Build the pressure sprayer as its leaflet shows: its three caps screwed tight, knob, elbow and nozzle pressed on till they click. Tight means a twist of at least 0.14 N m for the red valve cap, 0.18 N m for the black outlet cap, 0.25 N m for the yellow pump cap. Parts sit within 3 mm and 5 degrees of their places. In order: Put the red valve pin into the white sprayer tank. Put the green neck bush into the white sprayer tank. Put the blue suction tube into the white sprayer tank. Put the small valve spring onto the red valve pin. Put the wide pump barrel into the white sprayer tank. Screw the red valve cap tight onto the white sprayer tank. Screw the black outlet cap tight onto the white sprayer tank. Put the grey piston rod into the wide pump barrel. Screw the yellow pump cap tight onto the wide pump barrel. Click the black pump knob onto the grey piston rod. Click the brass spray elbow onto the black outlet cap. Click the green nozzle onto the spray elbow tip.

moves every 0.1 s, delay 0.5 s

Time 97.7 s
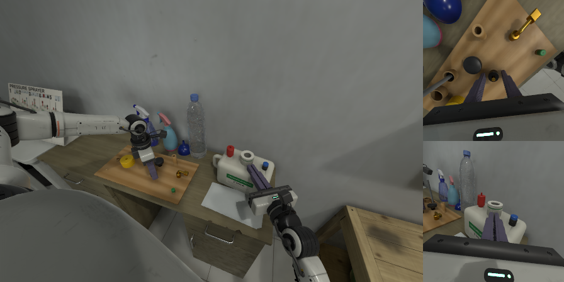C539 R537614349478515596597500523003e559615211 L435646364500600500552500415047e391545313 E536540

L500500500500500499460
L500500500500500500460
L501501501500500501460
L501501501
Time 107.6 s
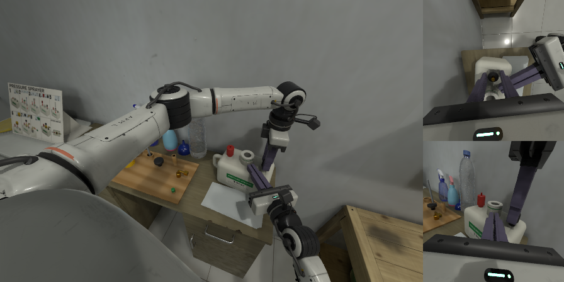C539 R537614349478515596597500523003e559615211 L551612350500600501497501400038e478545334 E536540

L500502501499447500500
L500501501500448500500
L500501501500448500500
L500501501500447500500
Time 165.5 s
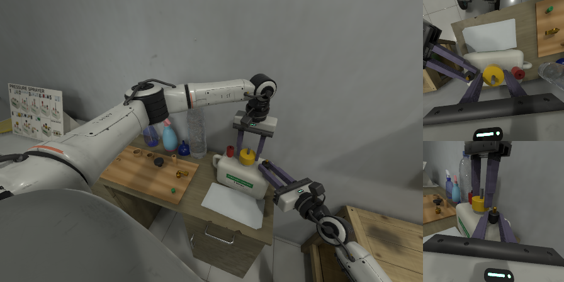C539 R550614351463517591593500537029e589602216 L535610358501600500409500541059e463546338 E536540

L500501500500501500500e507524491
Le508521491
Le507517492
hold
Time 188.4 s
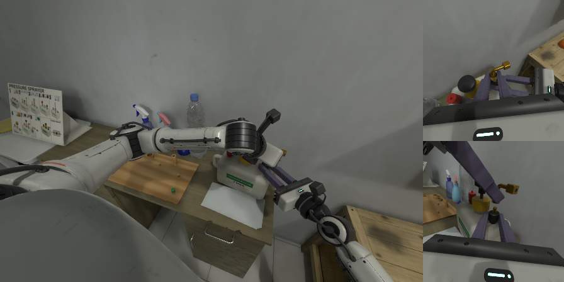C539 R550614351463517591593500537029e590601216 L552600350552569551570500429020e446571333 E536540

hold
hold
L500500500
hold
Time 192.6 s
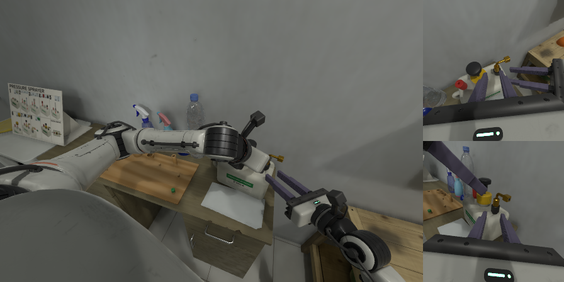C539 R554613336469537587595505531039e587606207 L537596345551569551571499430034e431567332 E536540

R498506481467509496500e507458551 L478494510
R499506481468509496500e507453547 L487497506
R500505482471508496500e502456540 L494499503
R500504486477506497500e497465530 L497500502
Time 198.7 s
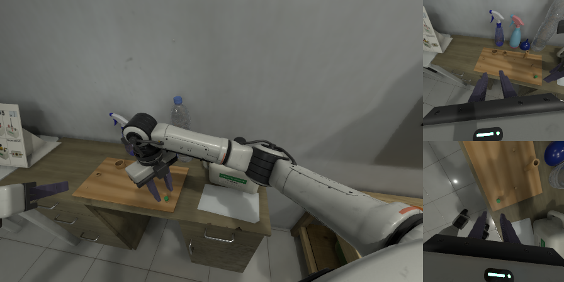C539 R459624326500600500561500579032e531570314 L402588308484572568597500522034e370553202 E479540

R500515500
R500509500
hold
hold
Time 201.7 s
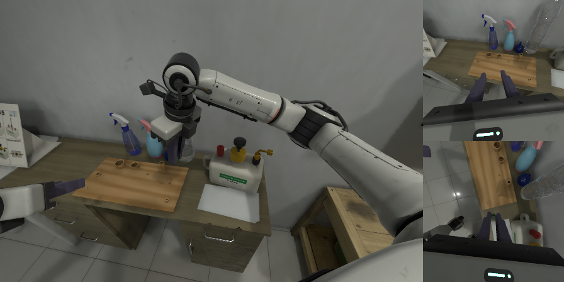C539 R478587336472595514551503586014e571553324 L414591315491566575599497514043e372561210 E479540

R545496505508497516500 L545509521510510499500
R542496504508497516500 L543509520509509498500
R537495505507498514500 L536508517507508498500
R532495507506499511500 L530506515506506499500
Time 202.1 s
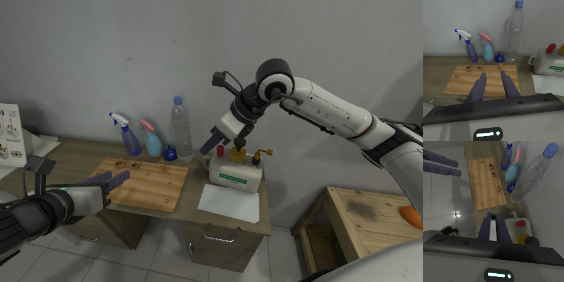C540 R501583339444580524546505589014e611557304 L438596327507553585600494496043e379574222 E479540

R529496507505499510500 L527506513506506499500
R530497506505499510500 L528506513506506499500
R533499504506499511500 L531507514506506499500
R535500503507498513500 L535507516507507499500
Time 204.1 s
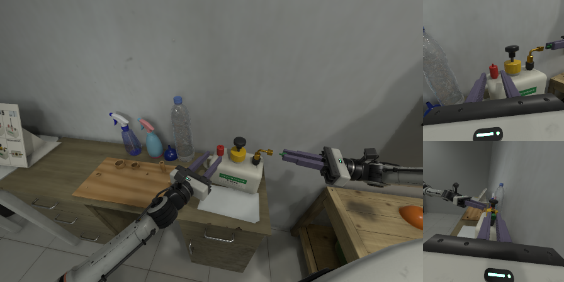C539 R563598349405500532532500595014e631543277 L503609358550510586586500449043e419602244 E479540

L511502517
L510501517
L508501515
L506501510
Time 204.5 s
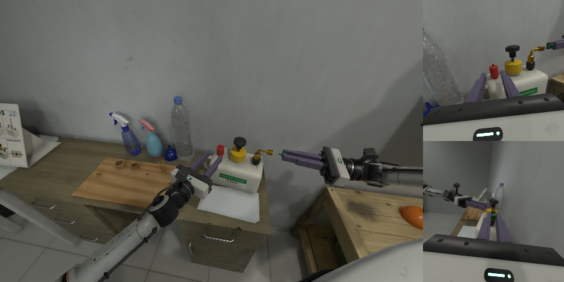C539 R563599349405500532532500595014e631543277 L505609360551510586586500449043e421601246 E479540

L504501506500499500500
hold
L500501501
hold
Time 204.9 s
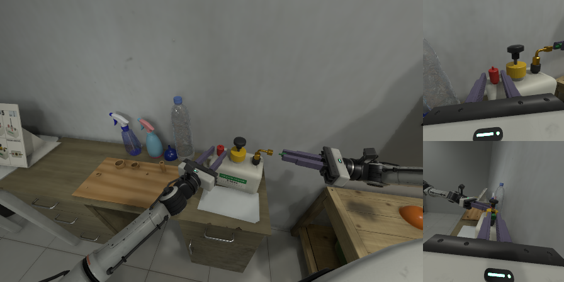C539 R562599349405500532532500595014e631543277 L509610367551510586586500449043e427600250 E479540

hold
L500500500500500500460
L500500500500500500460
L500500500500500500460
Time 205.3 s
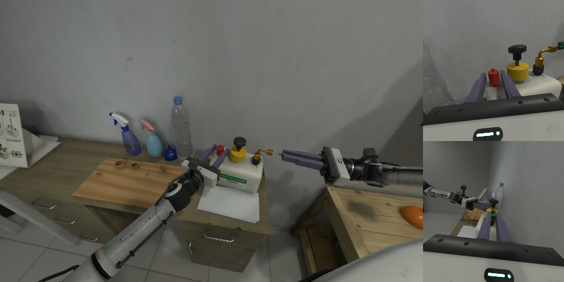C539 R563599349405500532532500595014e631543277 L510611370550510586587500450043e431600252 E479540

L500500500500500500470
hold
hold
hold
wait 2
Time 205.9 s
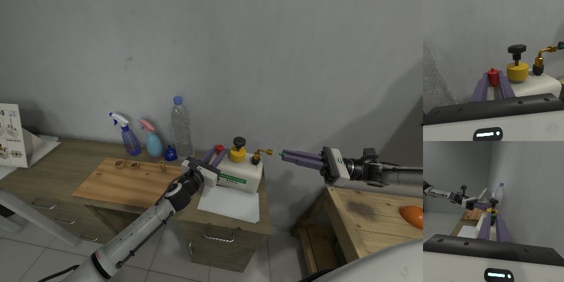C539 R563599349405500532532500595014e631543277 L510611370550510586587500450029e431600252 E479540

hold
R499501499500501500500
hold
R497500500500501500500
R495500501
R494500502
R493500503
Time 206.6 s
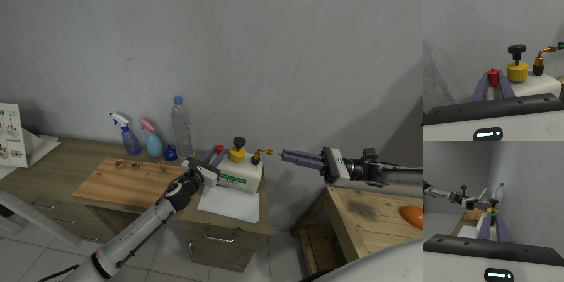C539 R562599349405500532532500595014e631543277 L510611370550510586587500450029e431600252 E479540

R493500503
R493500502
R493500502
R494500502
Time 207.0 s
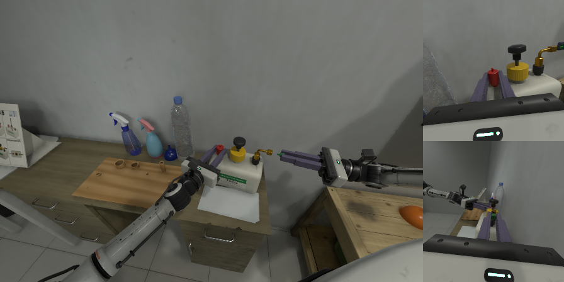C539 R561599349406500533533500594014e631543277 L510611370550510586587500450029e431600252 E479540

R494500502
R493500502
R494500502
hold
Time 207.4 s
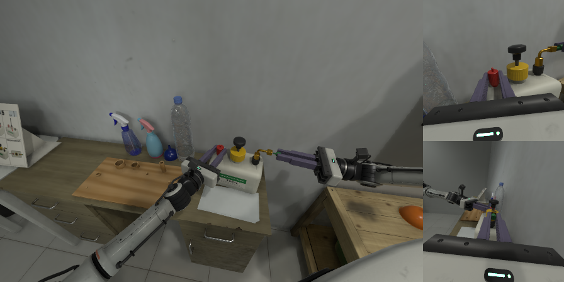C539 R557599350406500533533500594014e631544278 L510611370550510586587500450029e431600252 E479540

hold
hold
R493500502
R489500503
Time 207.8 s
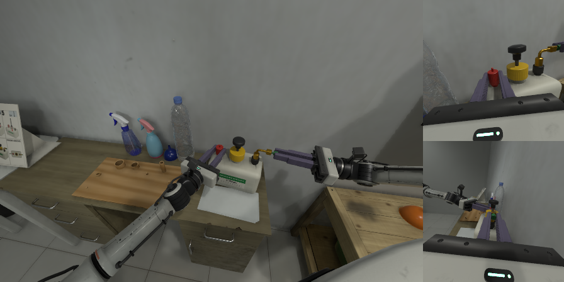C539 R556599351406500533533500594014e631544278 L510611370550510586587500450029e430600252 E479540

R486500503
R486500503
R488500502
R492500501
L509500497500502500500
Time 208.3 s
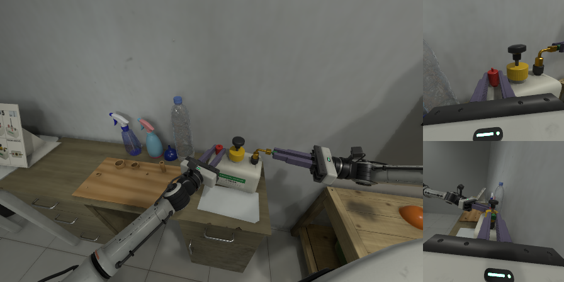C539 R555599352406500534534500594014e630544279 L509611370549510587587500451029e430600252 E479540

hold
hold
hold
hold
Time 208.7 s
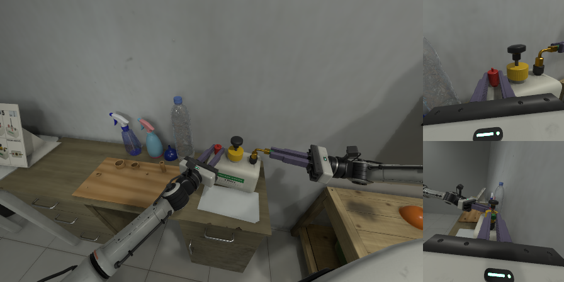C539 R553599353406500534534500594014e630544280 L508611370549510587587500451029e430600252 E479540

R497500499
R503500498
R507500497
R509500496
R506500497
hold
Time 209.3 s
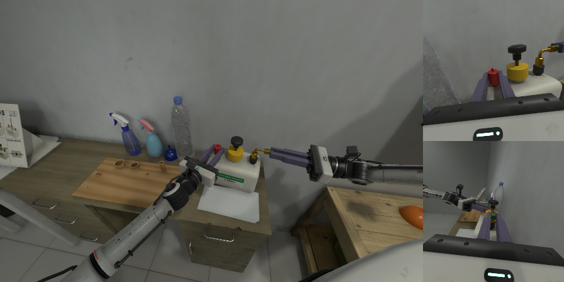C539 R553599353406500534534500594014e630544280 L508611370549510587587500451029e430600252 E479540

hold
hold
R498500502
R495500503
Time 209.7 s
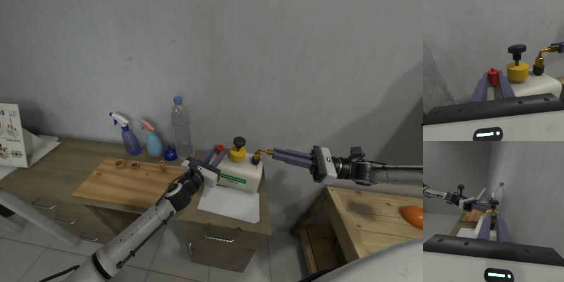C540 R555599351406500533533500594014e631544278 L511610369550510586586500450029e431600252 E479540

hold
R498500501
hold
hold
R501500499
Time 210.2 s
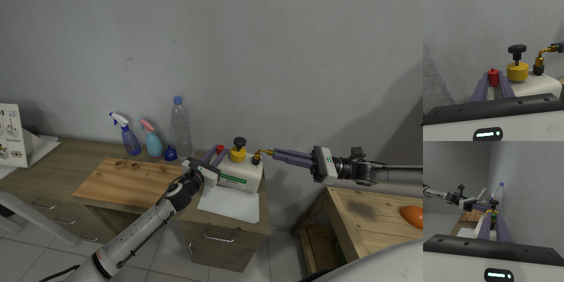C539 R555599351406500533533500594014e631544279 L510611370550510586587500450029e431600252 E479540

R505500498
R507500497
R508500498
R507500499
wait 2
R499500502
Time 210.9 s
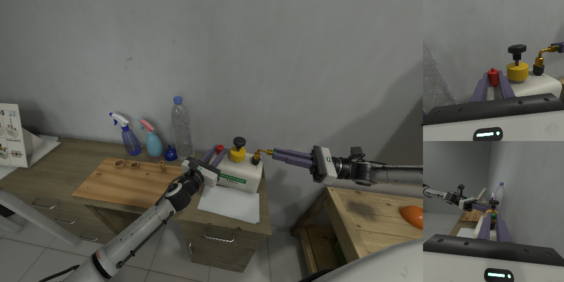C540 R555599351406500533533500594014e631544278 L511610369550510586586500450029e431600252 E479540

R494500503
R494500502
R497500501
L501500499
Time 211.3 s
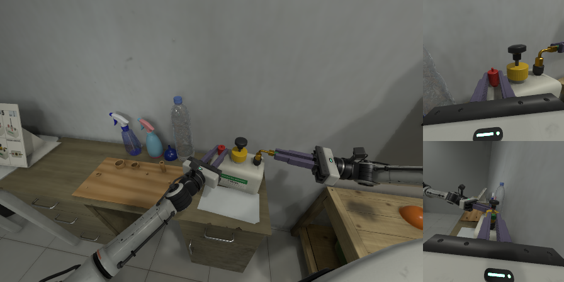C540 R556599351405500532532500595014e631544278 L512610369550510586586500449029e431600252 E479540

hold
hold
R499499500 L501499499
R499498500 L501497499
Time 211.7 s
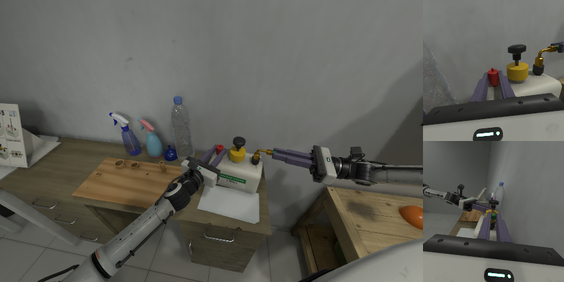C539 R555599351406500533533500594014e631544279 L510611370550510586587500450029e431600252 E479540

R499497502 L502497501
R500496504 L502496503
R500497507 L503496506
R501498509 L503497508
R501499510 L504499509
R501499510 L503499509
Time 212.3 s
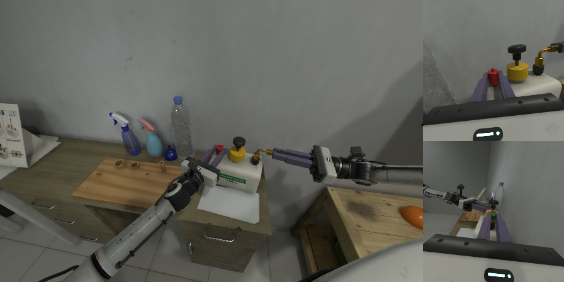C540 R555599351406501533533500594014e631544278 L510610369549511586587500450029e430599252 E479540

R500500508 L503499507
R500500505 L502500504
R500501502 L502500501
L502500500
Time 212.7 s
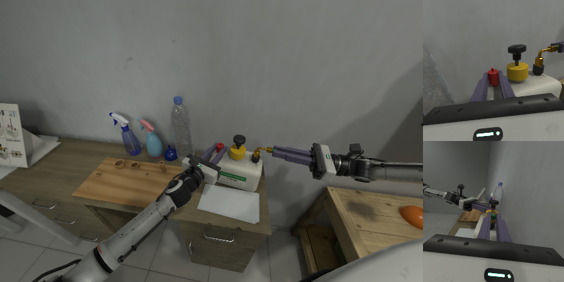C540 R555598355406501533533500594014e630545280 L511610373550511586587500450029e432598255 E479540

hold
hold
R498500500500500500518 L501500499500500500514
hold
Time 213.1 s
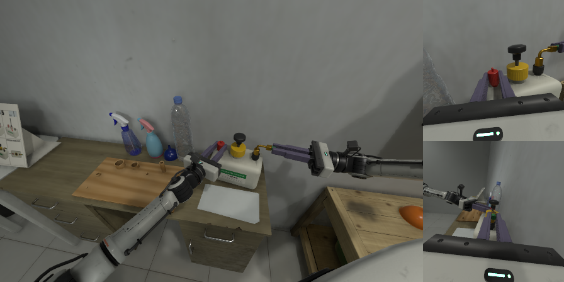C540 R556599357406500533533500594014e629546282 L511610375550511586587500450029e435597256 E479540

hold
hold
R502501500 L497501500
R508501497 L493500492
R514500493 L489498483
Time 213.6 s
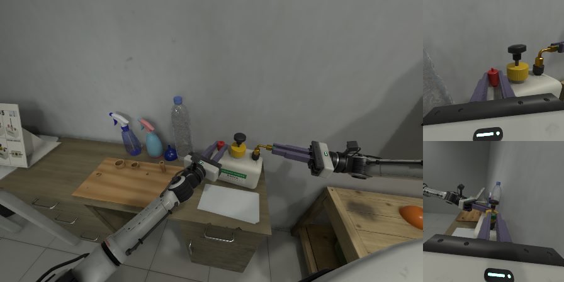C540 R556599358406500533533500594014e629546282 L511611376549511586587500450029e435597256 E479540

R516493484 L483497472
R514487474 L480497466
R508482469 L483497470
R503481469e511489463 L488497479e484505483
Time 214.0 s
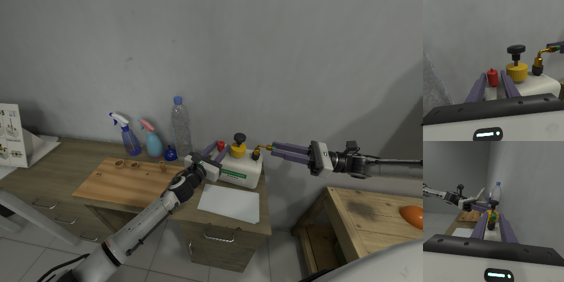C540 R556599357406500533533500594032e629546282 L511610375550511586587500450043e433598255 E479540

R501485476 L494499490
R500489484
R500495492
hold
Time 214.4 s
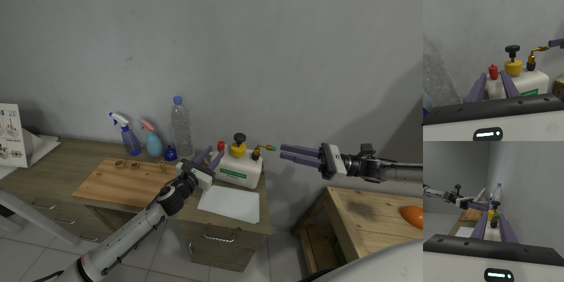C539 R563595349406501533533500594032e633541272 L504609362549511586587500450043e420600247 E479540

L500500500
hold
hold
hold
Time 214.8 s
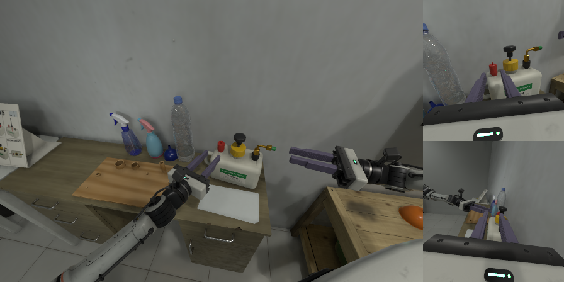C539 R563589340406501533533500594032e636538262 L502608358550511586587500450043e418601244 E479540

hold
hold
hold
hold
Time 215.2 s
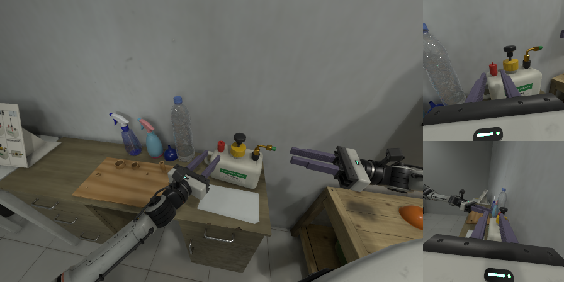C539 R563589339406500533533500594032e636538262 L502608358550511586587500450043e418601244 E479540

hold
hold
hold
hold
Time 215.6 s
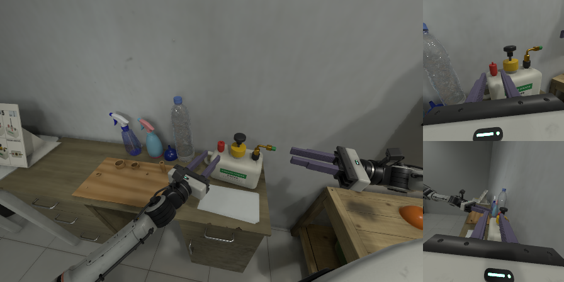C539 R563589339406500533533500594032e636538262 L502608358550511586587500450043e418601244 E479540

hold
hold
hold
hold
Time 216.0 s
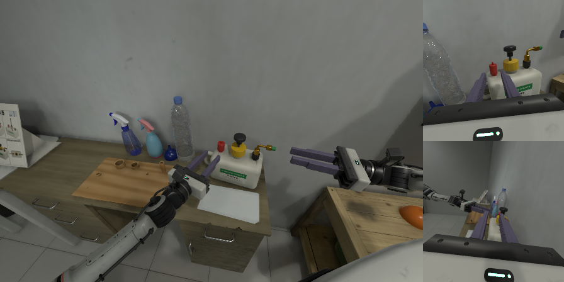C539 R563589339406500533533500594032e636538262 L502608358550511586587500450043e418601244 E479540

done
